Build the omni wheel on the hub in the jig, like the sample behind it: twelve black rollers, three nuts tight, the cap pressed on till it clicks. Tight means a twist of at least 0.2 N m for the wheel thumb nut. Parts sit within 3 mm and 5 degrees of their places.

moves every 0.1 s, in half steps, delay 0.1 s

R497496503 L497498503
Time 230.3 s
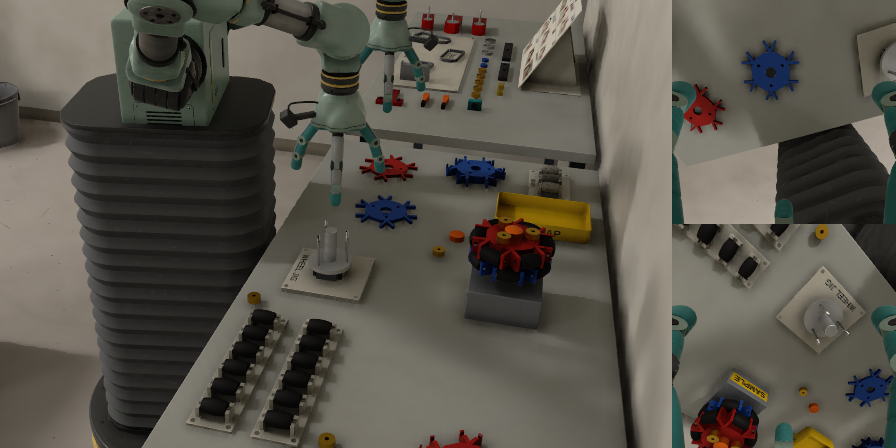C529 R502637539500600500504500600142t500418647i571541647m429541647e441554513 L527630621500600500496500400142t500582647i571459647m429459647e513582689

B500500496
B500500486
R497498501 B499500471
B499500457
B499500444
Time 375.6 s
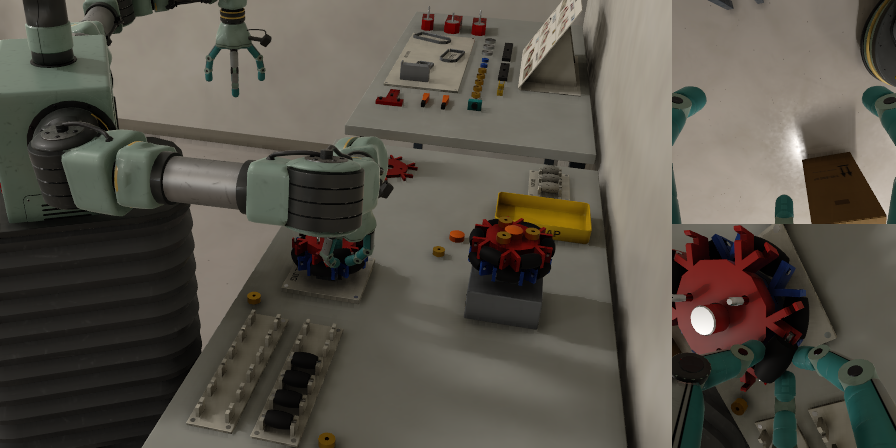C529 R505680545491594533526534410023t500473647i513509648m487509648e496605459 L440659713500600500511500401133t500575647i564463647m435463646e375606685

Rt500493499i504502500m496502500
Rt500495501i502501500m498501500
Rt500497501i501500499m499500499
hold
Rt500501500
hold
Ri501500500m499500500
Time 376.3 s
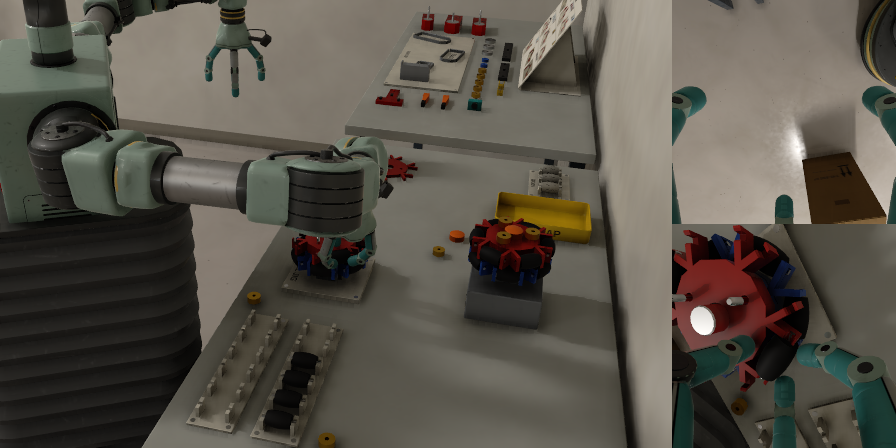C529 R505680545491594533526534410035t500466647i518511647m482511647e496605459 L440659713500600500511500401133t500575647i564463647m435463646e375606685

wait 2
R498492495
R499484493
R497470486500502500500
R496460474497504501500
R490458452493510501500
R483462428486516503500
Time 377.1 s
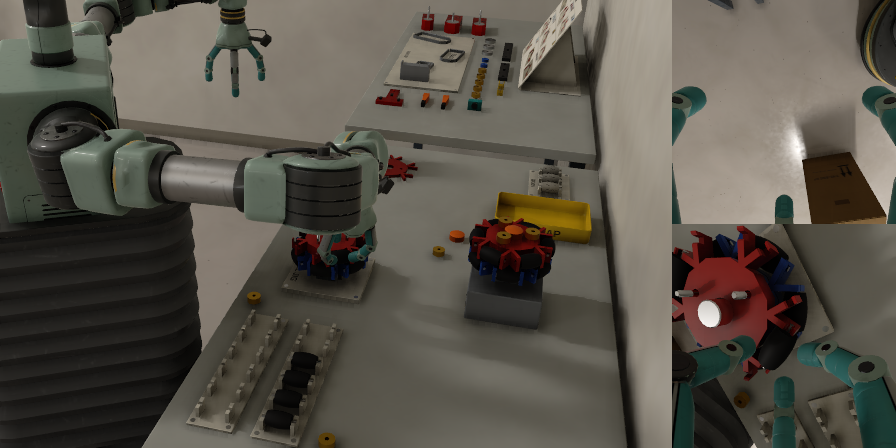C529 R505677543491594533524534409035t500466647i518511647m482511647e496603458 L440659713500600500511500401133t500575647i564463647m435463646e375606685

R470482396480526502500
R460500368473536502500
R450522345469544502500
R446534334467548501500e443490409
R446542334468548499500e439500407
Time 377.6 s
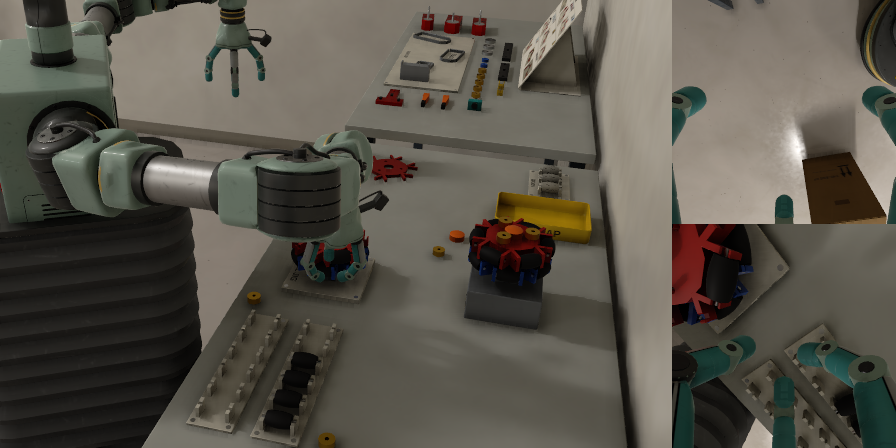C529 R499675522495598520506520402035t500466647i518511647m482511647e489598445 L440659713500600500511500401133t500575647i564463647m435463646e375606685

R449546344468546498500
R454550366473540497500
R463552391477532497500
R475556426484520497500
R484558454490512498500e490542483
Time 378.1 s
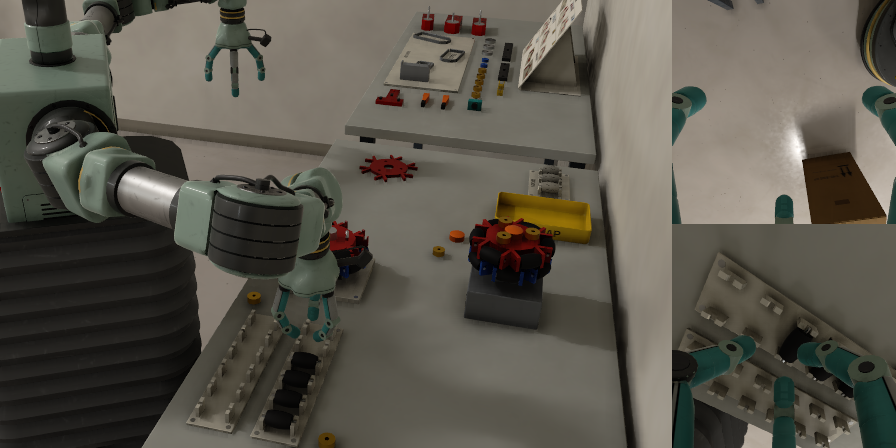C529 R491685495499600503479503402035t500466647i518511647m482511647e478600429 L440659713500600500511500401133t500575647i564463647m435463646e375606685

R492556477e500546496
R496548490e504542502
R498538495e507524505
R498524499e507516505
R498514499e506510507
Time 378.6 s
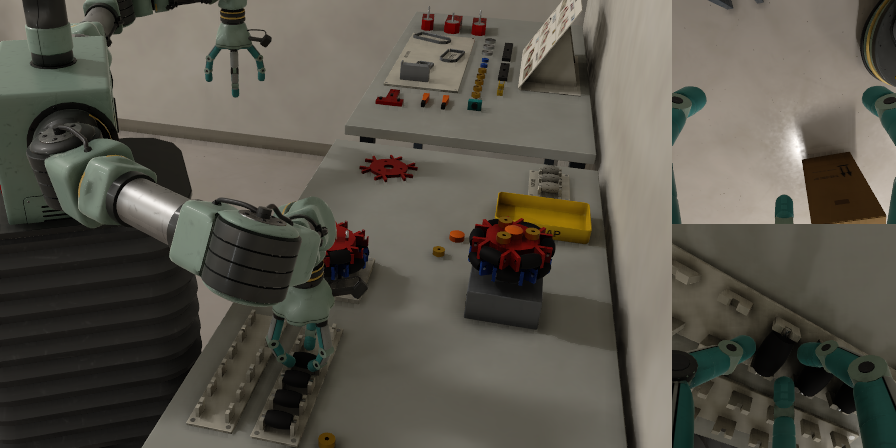C529 R490694491500600500475500403035t500466647i518511647m482511647e477607427 L440659713500600500511500401133t500575647i564463647m435463646e375607685

Re505502504
hold
hold
hold
hold
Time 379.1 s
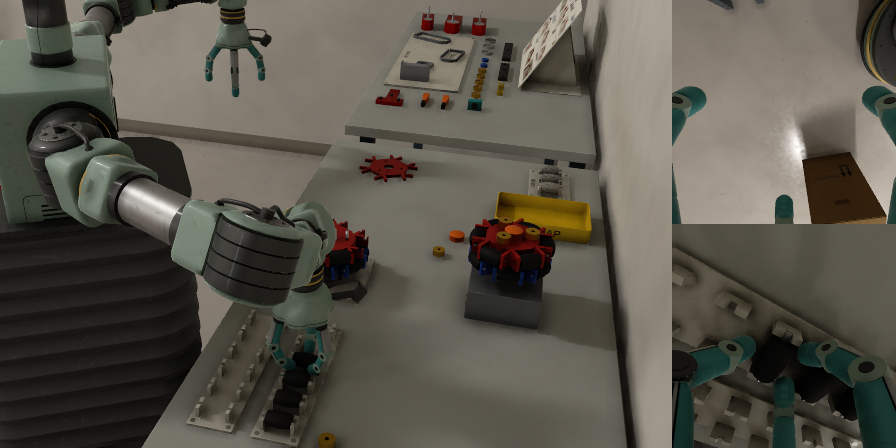C529 R490696491500600500475500403035t500466647i518511647m482511647e478608428 L440659713500600500511500401133t500575647i564463647m435463646e375606685

Rt500507500i496498500m504498500
hold
Rt500507500
Rt500507500i496497500m504497500
Rt500507500i496497500m504497500
Rt500508499
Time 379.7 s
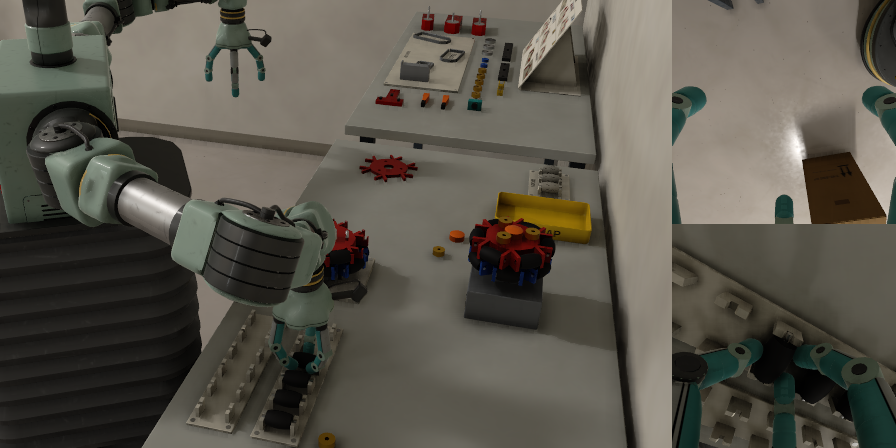C529 R490696491500600500476500403025t500472648i514509648m486509648e478608428 L440659713500600500511500401133t500575647i564463647m435463646e375606685

Rt500510498i495496499m505496499
Rt500513496i494495498m506495498
Rt500514494i493494496m507493496
Ri493493496
Rt500514494i494492496m506492496
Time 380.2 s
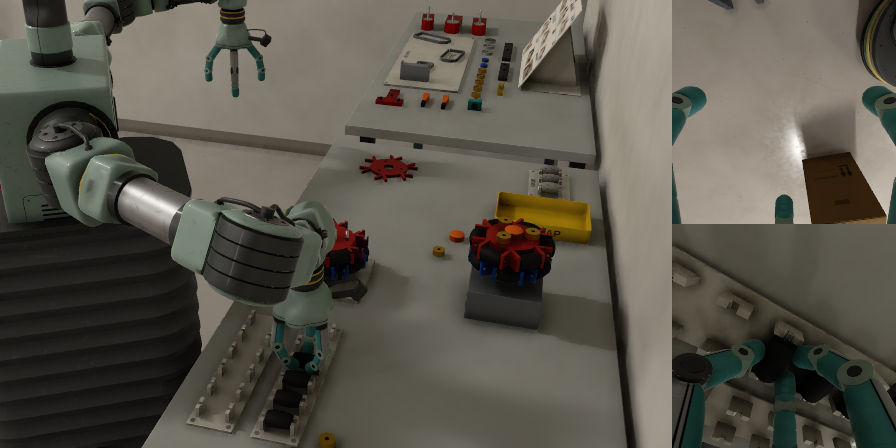C529 R490696491500600500476500403022t500474648i513509648m487509649e478608428 L440659713500600500511500401133t500575647i564463647m435463646e375606685

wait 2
R497498497
R499494497
R499482497
R499468502
R504446517499504502500
R510432539497508503500
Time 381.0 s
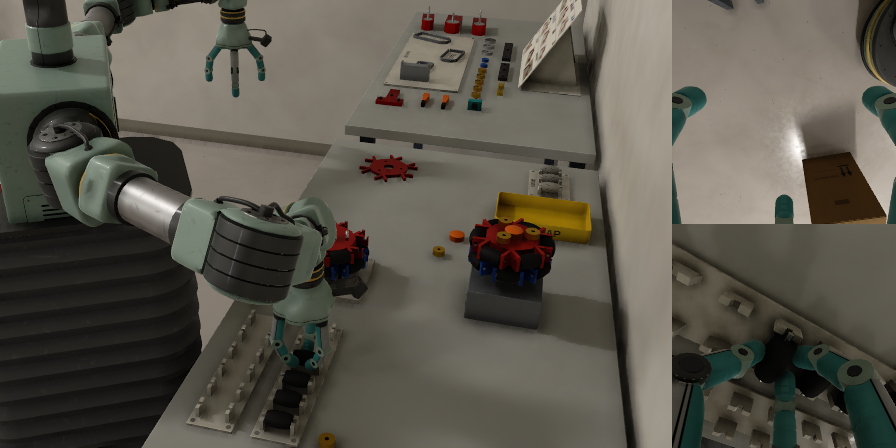C529 R490693491500600500475500403022t500474648i513508648m487509648e477607428 L440659713500600500511500401133t500575647i564463647m435463646e375606685

R520424576493514506500
R531422611489520511500
R540424643486524512500
R545428662484528513500
R545432671481530514500
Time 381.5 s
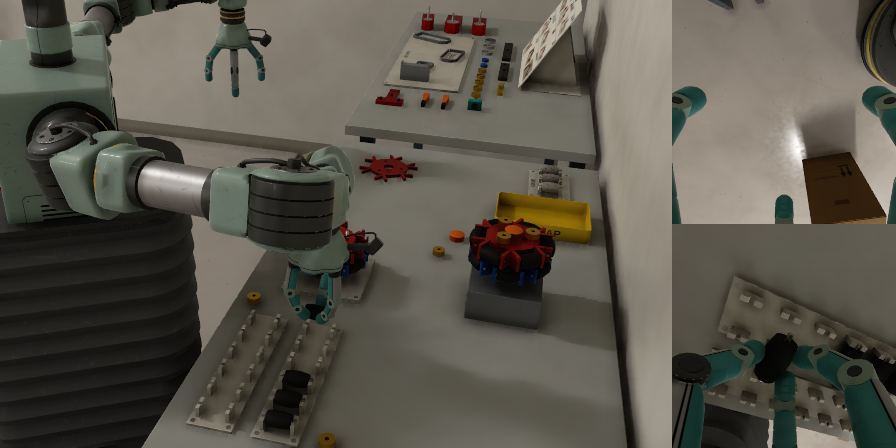C529 R495680508495600495465493406022t500474648i513508648m487509648e487600442 L440659713500600500511500401133t500575647i564463647m435463646e375606685

R544436675481532514500
R544442679480532511500
R546450680480532511500
R545464677480530511500
R544476673481530509500
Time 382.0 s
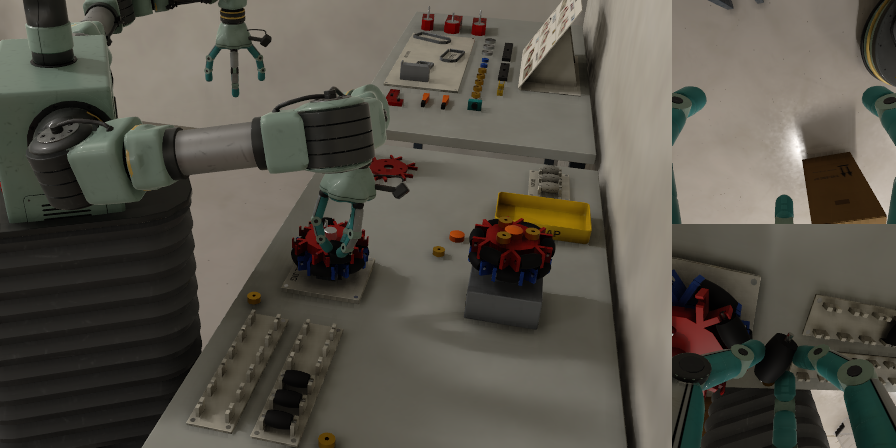C529 R504669541484597483448477417022t500474648i513508648m487509648e499593480 L440659713500600500511500401133t500575647i564463647m435463646e375606685

R541490660482528507500
R537504644482526506500
R526516617485522505500
R514530586488516503500
R502534551493510501500
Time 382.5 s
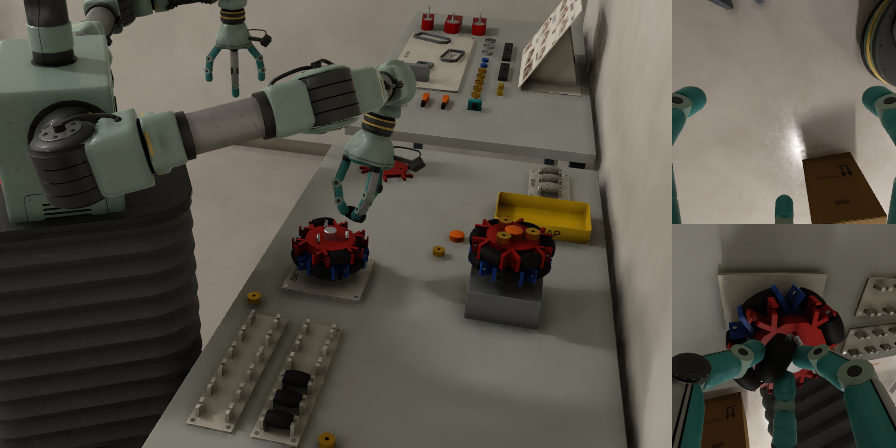C529 R511669569475593475437464431022t500474648i513508648m487509648e496597519 L440659713500600500511500401133t500575647i564463647m435463646e374606685

R494532519
R491524501
hold
hold
hold
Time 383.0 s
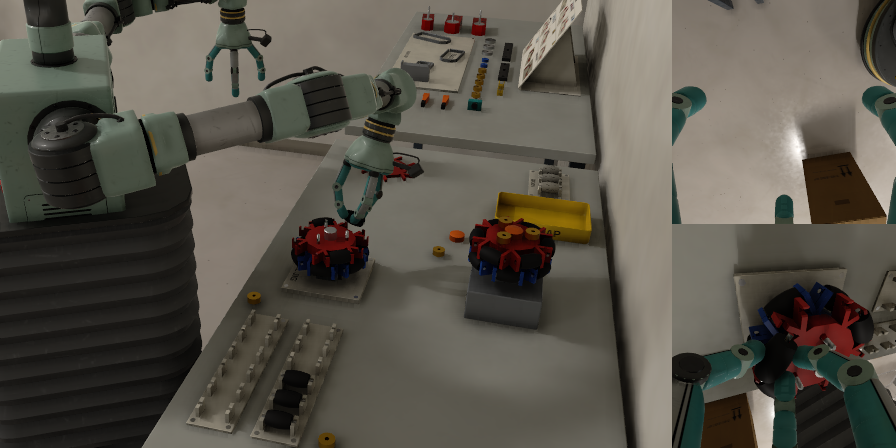C529 R511674573473593473435462434022t500474648i513508648m487509648e492602529 L440659712500600500511500401133t500575647i564463647m435463646e374606685

hold
hold
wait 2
R496502494
R496504494
R495510496
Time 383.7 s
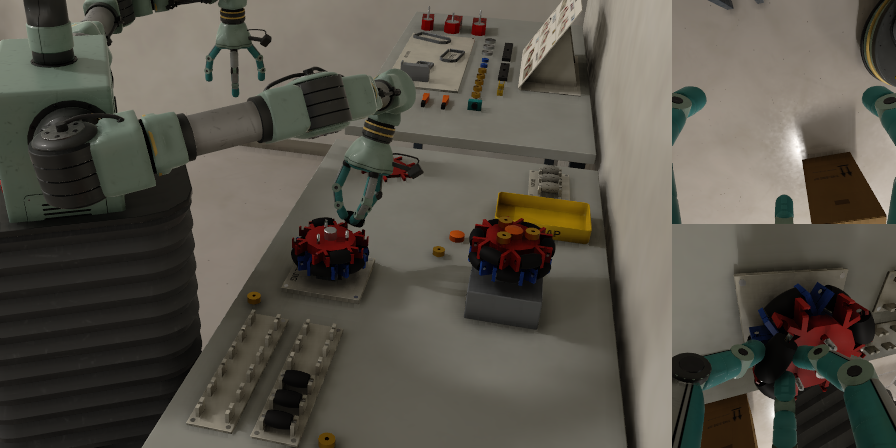C529 R511674573474593473435463434022t500474648i513508648m487509648e493603529 L440659713500600500511500401133t500575647i564463647m435463646e374606685

R497512497
R497514497
R497514497
R497512497
R497510497
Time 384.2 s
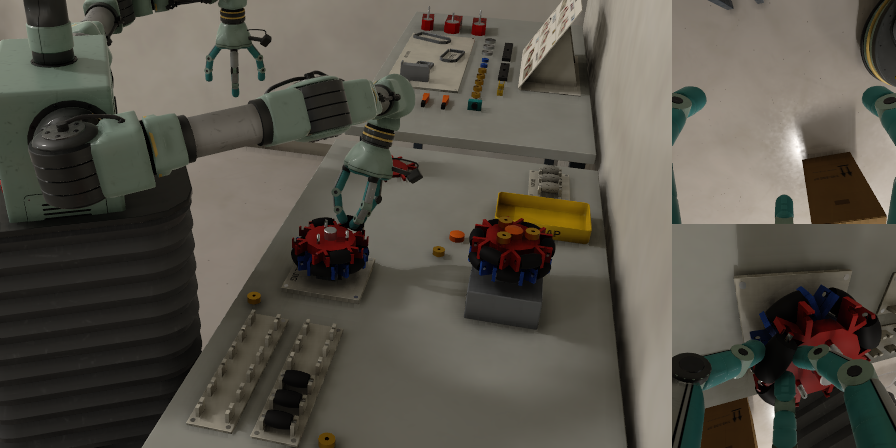C529 R511677573474593473435462434022t500474648i513508648m487509649e493604529 L440659713500600500511500401133t500575647i564463647m435463646e374606685

hold
hold
hold
Rt500494499i504502500m496502500
Rt500495499
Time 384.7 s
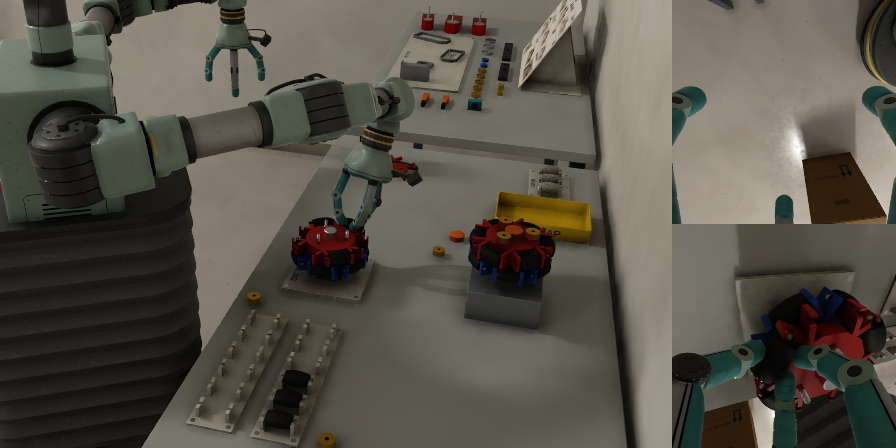C529 R511678573474593473435463434022t500474647i513509648m487509648e493605529 L440659713500600500511500401133t500575647i564463647m435463646e374606685

Rt500496498
Rt500493500i505502500m495502500
Rm495502501
Rt500496501i503502501
Ri502501502m498501502
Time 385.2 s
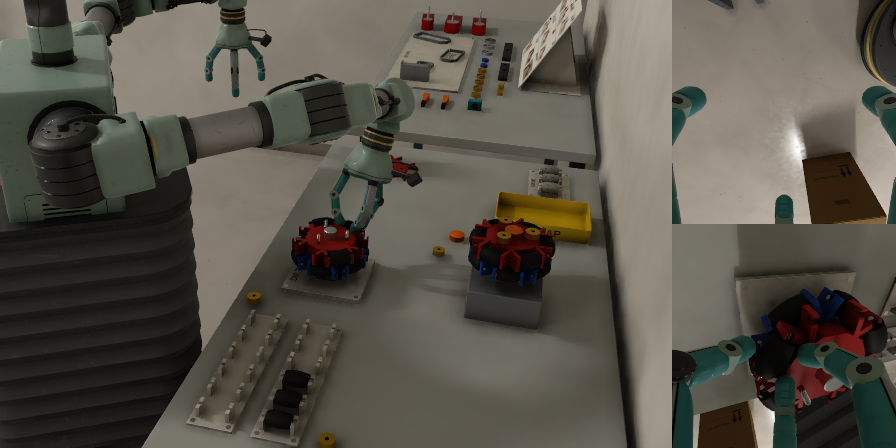C529 R511679573474593473435463434036t500465647i517512648m483511648e493605529 L440659713500600500511500401133t500575647i564463647m435463646e375606685

Ri498498501m501499501
Ri497497501m503498501
Ri497496500m503497500
hold
Ri498498499
Ri499500499m501499499
Ri502502499m499501499
R497498497i503504500m497502500
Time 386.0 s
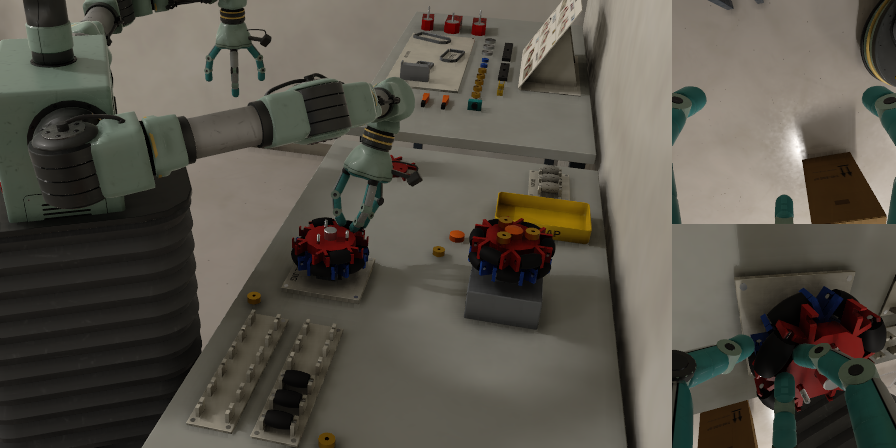C529 R510678573474593473435462434031t500465647i514508648m485509649e493605529 L440659713500600500511500401133t500575647i564463647m435463646e375606685

R499492497i503504500m497503500
R499484497i501502500m496503500
R499474493t500501500i500499500
R499476493501498498500i500498499m499499499
Ri501499499
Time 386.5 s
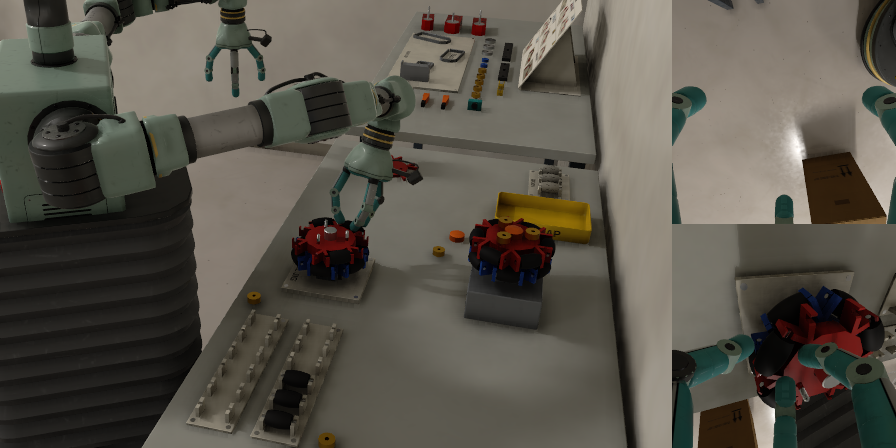C529 R511677573474593473435463434036t500465647i517512648m482512648e493604529 L440659713500600500511500401133t500575647i564463647m435463646e374606685

R499490493t500501500
hold
hold
Rm500500499
R497496497
R496488494
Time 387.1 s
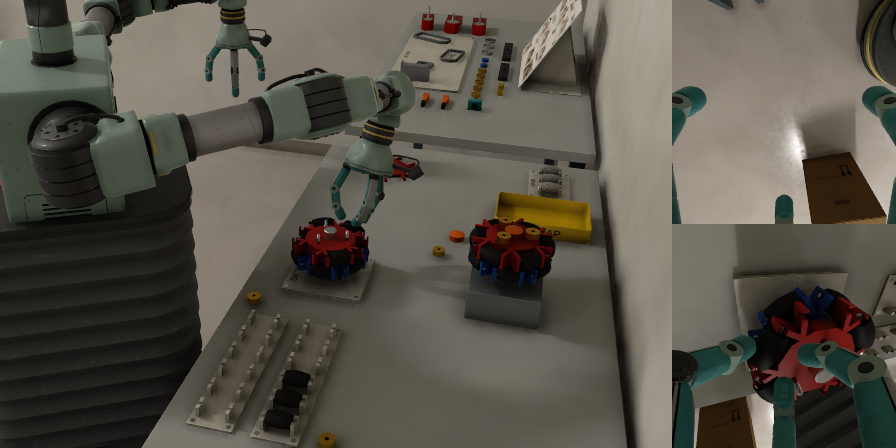C529 R511675573475593473436463433035t500466647i518511647m482511647e493603528 L440659713500600500511500401133t500575647i564463647m435463646e374606685

R494480484502498501500
R489470459504494500500
R482464429510490498500
R473468393515484495500
R462478363518480494500
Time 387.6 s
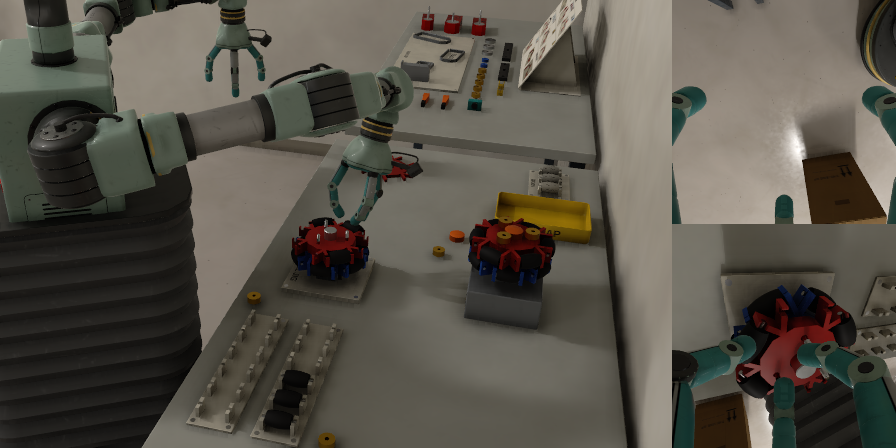C529 R510671567476594475437465430035t500466647i518511647m482511646e495599521 L440659713500600500511500401133t500575647i564463647m435463646e374606685

R455490338520476493500
R451502323520474493500
R447514317521472491500
R446524314519472491500
R444530314519472491500
